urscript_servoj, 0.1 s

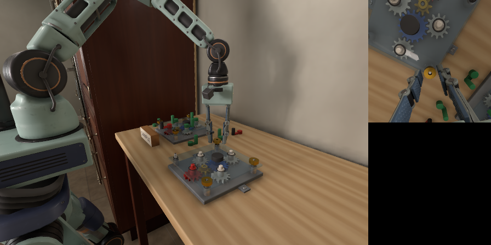R joints -14 41 -41 106 36 47 94, 492 -140 68, 1 0 -100, -65 76 -1, 35. Torso joints 396. Base. Camera 61 -583 332, 52 79 -32, 82 -56 -4
servoj([-0.2496, 0.7110, -0.7141, 1.8491, 0.6276, 0.8138, 1.6448])
rq_move(190)
set_torso([0.396])
set_base([0.000, 0.000, 0.0000])

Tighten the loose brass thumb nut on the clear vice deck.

servoj([-0.1684, 0.6710, -0.6016, 1.8487, 0.5278, 0.7800, 1.2144])
